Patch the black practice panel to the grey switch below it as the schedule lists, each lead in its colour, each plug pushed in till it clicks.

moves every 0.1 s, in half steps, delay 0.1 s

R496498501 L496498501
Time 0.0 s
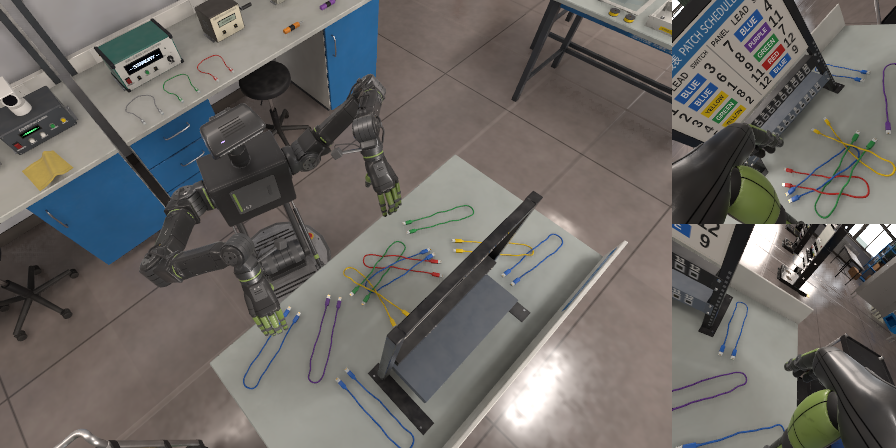C560 R444751328500600500543501410096t515488623i521606624m504606625r487607622l472604602e364737354 L518742409500600500456500590096t515512623i521394624m504394625r487393622l472396602e515721502

R496494501 L496494501
R496484501e500486500 L496484501e500486500
R498472502e500472500 L498470502e500472500
R498460502e500462500 L498458502e500462500
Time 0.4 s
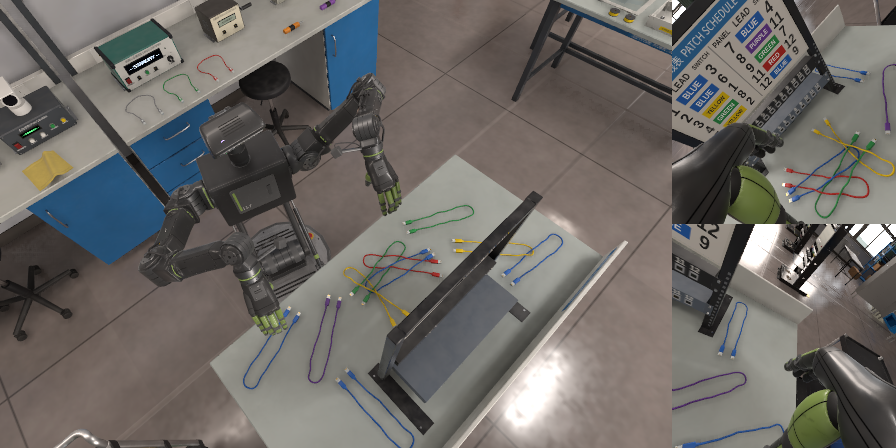C560 R444748328500600500543501410096t515488623i521606624m504606625r487607622l472604602e364734354 L518739410499600500456500590096t515512623i521394624m504394625r487393622l472396602e515718502

R496450499e502456502 L496450501e498456498
R496446499e502454502 L496446499e496454497
R496452501e502458500 L496452501e498456498
R498458502e500460500 L496458501e500460500
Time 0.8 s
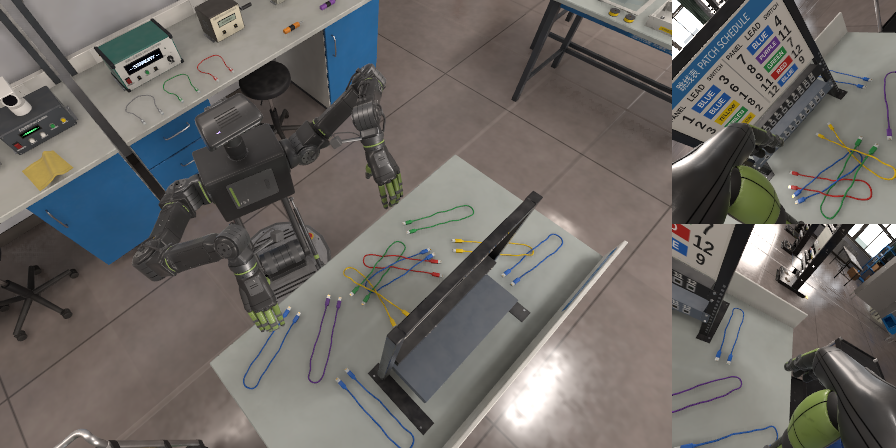C560 R443738327500600501543501410096t515488623i521606624m504606625r487607622l472604602e365725354 L518728409500600500456500590096t515512623i521394624m504394625r487393622l472396602e515709502

R498458502e500460500 L498458502e500460500
R498456502e500460500 L498456502e500460500
R496456501e500460500 L496456501e500458500
R496458501e498460500 L496458501e500458500
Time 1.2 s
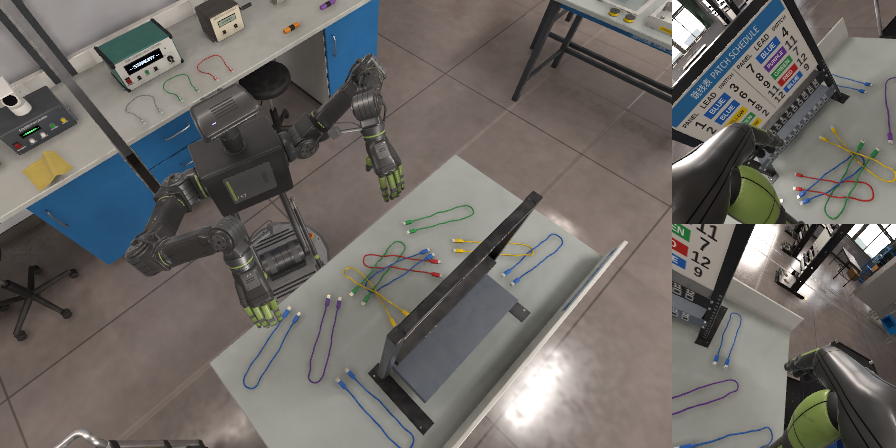C560 R444729328500600500543501410096t515488623i521606624m504606625r487607622l472604602e365716354 L518719410499600500456500590096t515512623i521394624m504394625r487393622l472396602e514700502

R496460501e498460500 L496458501e502460500
R498458502e500460500 L496456501e502460500
R498456502e500458500 L498456502e500458500
R496456501e500458500 L498456502e500458500
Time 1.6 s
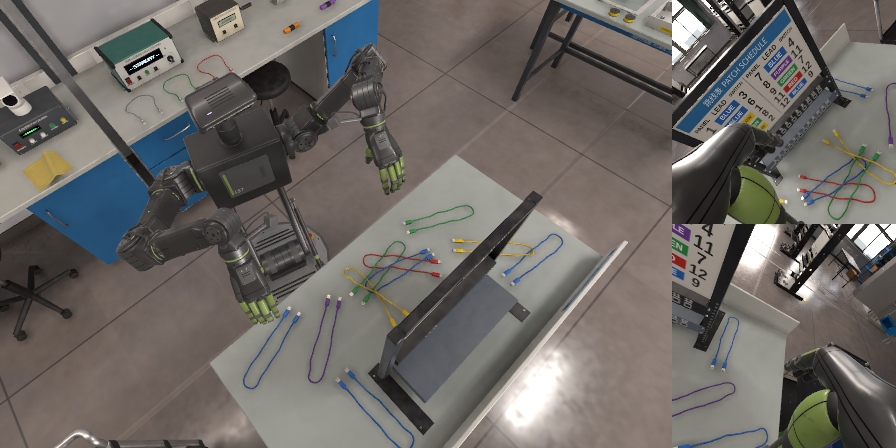C560 R444720328500600501543501410096t515488623i521606624m504606625r487607622l472604602e365707354 L518711410500600500456500590096t515512623i521394624m504394625r487393622l472396602e515691502

R496460501e498462500 L496460501e502460500
R496470499e496466497 L496468501e504464501
R496482499e498478498 L496480499e504476501
hold
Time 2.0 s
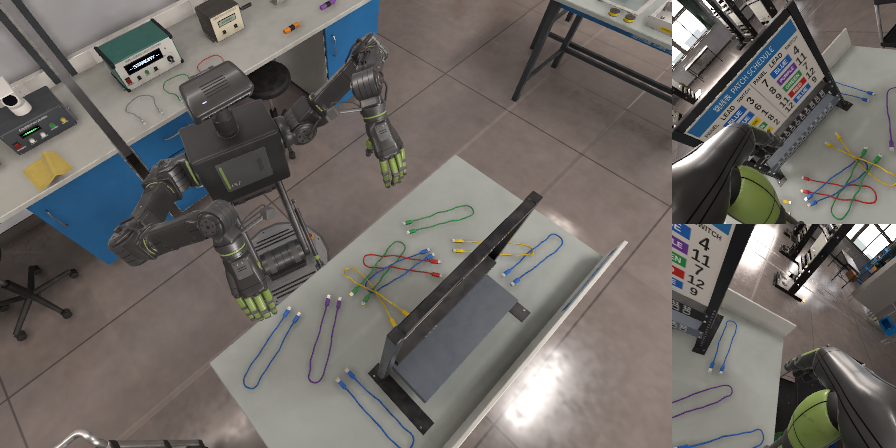C560 R443714327500600500543501410096t515488623i521606624m504606625r487607622l472604602e364699354 L518704409500600500456500590096t515512623i521394624m504394625r487393622l472396602e515684503

L498498502
hold
R497494504
hold
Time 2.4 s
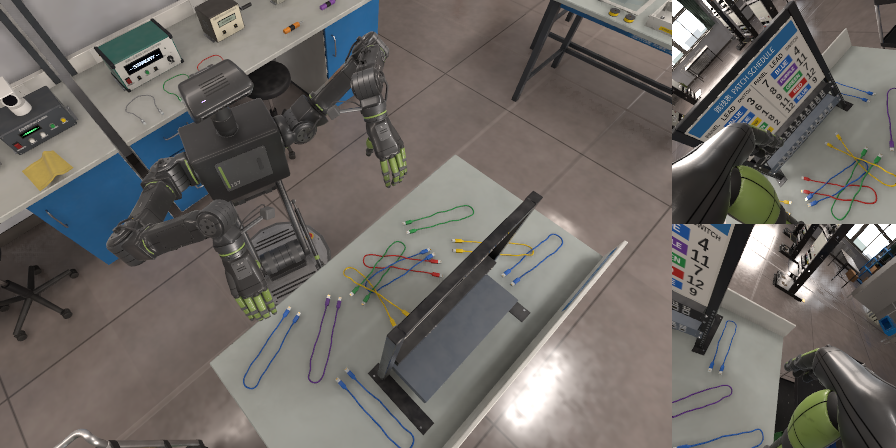C560 R443714328500600500543501410096t515488623i521606624m504606625r487607622l472604602e364699354 L518704410499600500456500590096t515512623i521394624m504394625r487393622l472396602e515684503

hold
Li498500500m500512501r500507501l500501500
Li496500500m500543488r500533498l502518507
Li495500500m501559464r502562474l505549500
Lm502545454r502556453l507563475
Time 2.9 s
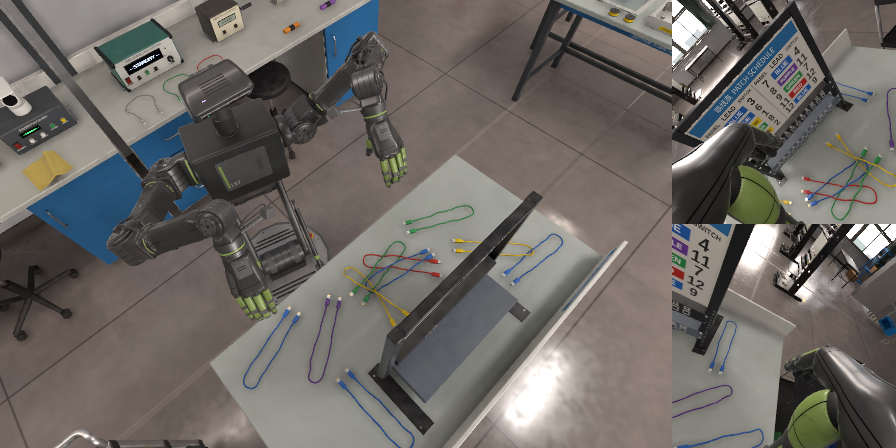C560 R444714327500600501543501410096t515488623i521606624m504606625r487607622l472604602e364699354 L518704409499600500456500590088t515512623i518395624m504423621r487414622l473406607e515684503

Li498500500m502521464r503532451l505546452
Lm501505484l503518460
Lm500502493r500501490l500500480
Lm500500496l501500496
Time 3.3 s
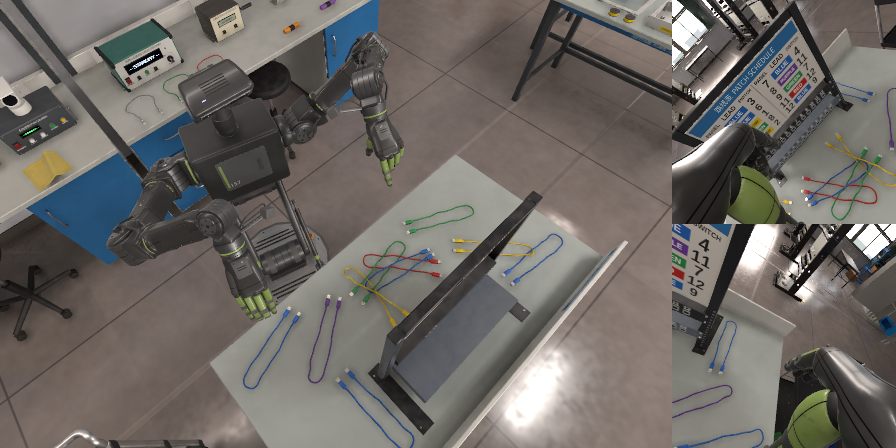C560 R444713328500600500543501410096t515488623i521606624m504606625r487607622l472604602e364699354 L518704409500600500456500590072t515512623i516395624m506456578r490460570l478462564e515684503

Rm500499500 Lm500500497r500500498l501500498
Ri498500500m500488501r500494501l500499500 Ll501500498
Ri496500500m500457488r500467498l502482507 Lr500500498l500499498
Ri495500500m502442464r502438474l505451500 Lr500500498
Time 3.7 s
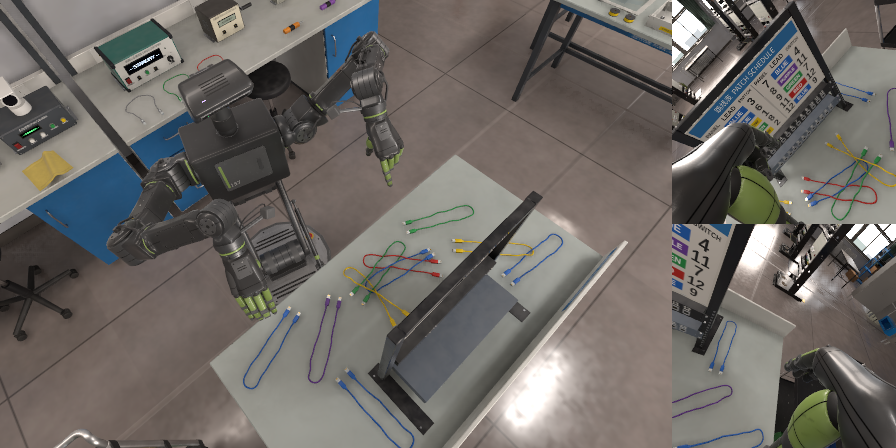C560 R444713328500600500543501410096t515488623i520606624m504599626r487603622l472603603e364699354 L518704409500600500456500590072t515512623i516395624m506456575r490460568l479462561e515684503

Rm502455454r502444453l507437475
Ri498500500m502479464r503468451l505454452
Rm501495484r502492471l503482460
Rm500498493r500499490l501500479
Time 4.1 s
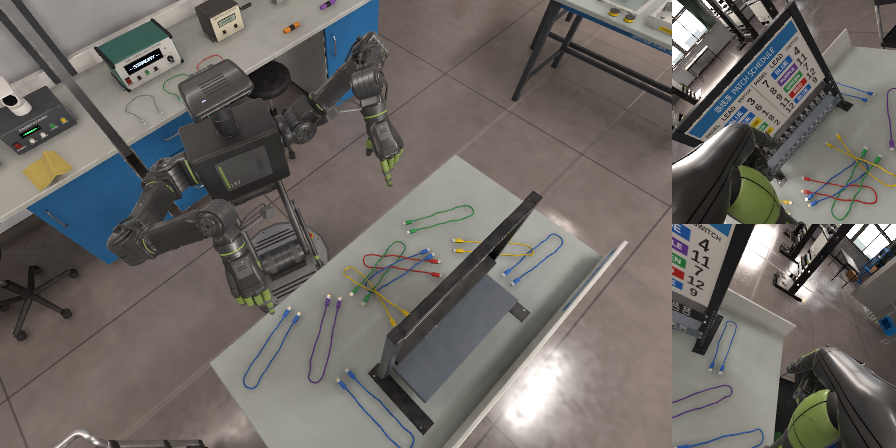C560 R444713328500600500543501410072t515488623i516604624m506545580r490540575l479537572e364699354 L518704409500600500456500590072t515512623i516395624m506456575r490460567l479461560e515684503

Rm500499496l501500496
Rm500500497r500500498l501500498 L496498501
Rr500500498l500500498 L498502502500502502500
Rr500500498l500501498 L502508502499504504500
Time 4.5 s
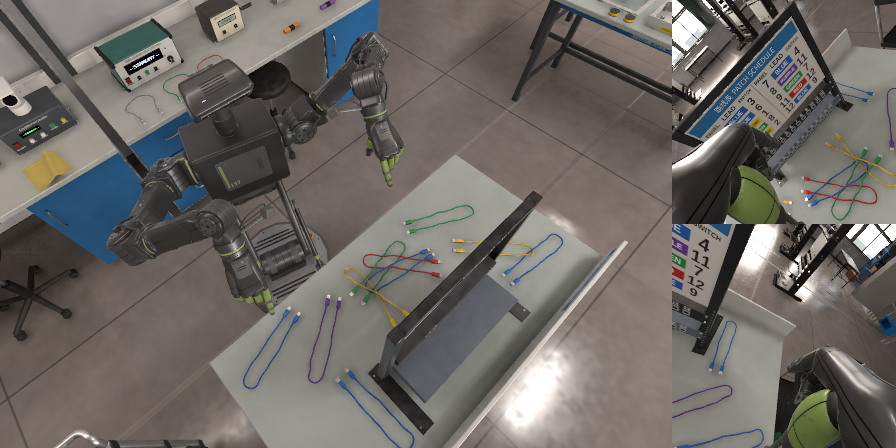C560 R444713328500600500543501410072t515488623i516605624m506544575r490540569l479538561e364699354 L518704409499600500456500590072t515512623i516395624m506456575r490460567l479461560e515684503

Rr500500498 L506518503499506510500e523530497
L510528503498508514500e533546497
L517536505497510518500e537558497
Rr500501499 L519544507497512520500e536570499
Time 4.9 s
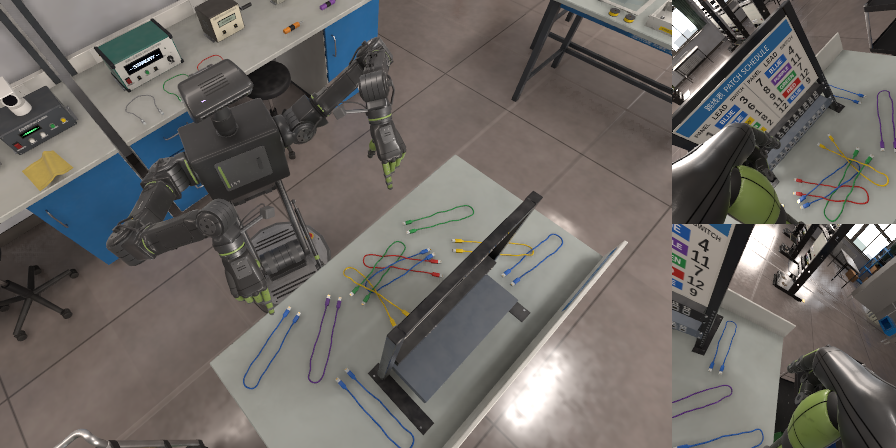C560 R444713328500600500543501410072t515488623i516605624m506544575r490540567l479539560e364699354 L520709410491600499461498592072t515512623i516395624m506456575r490460567l479461560e522693503

L523552512495514521500e536584503
L524558518494512525500e531592509
L525564522494510527500e525600512
L526570526492508527500e516608517
